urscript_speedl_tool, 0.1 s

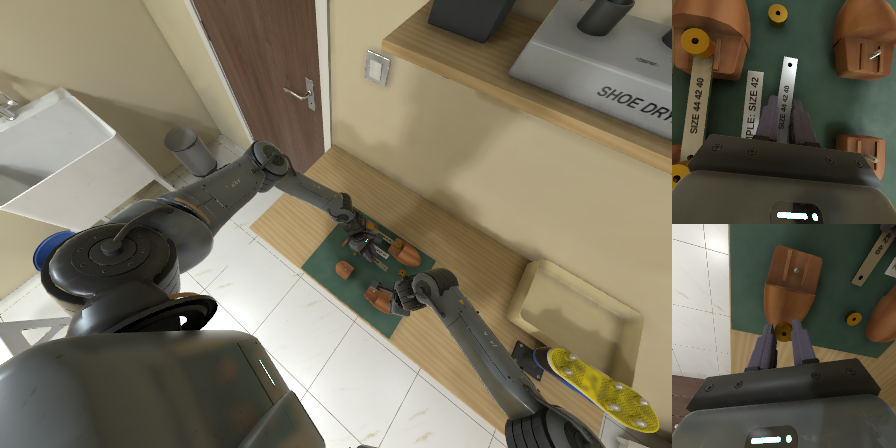R 198 810 74, 0 100 0, 23 0 97, 24. L 144 877 255, 44 81 -39, -66 0 -75, 19. Base. Camera 903, 0 91 41, 100 0 0

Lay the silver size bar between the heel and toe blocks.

speedl(in_tool([0.000, 0.000, 0.000, 0.00, 0.00, 0.00]), a=5) # right
rq_move(255) # right
speedl(in_tool([0.037, 0.018, -0.047, 0.00, 0.00, 0.00]), a=5) # left
rq_move(255) # left
set_base([0.000, 0.000, 0.00])
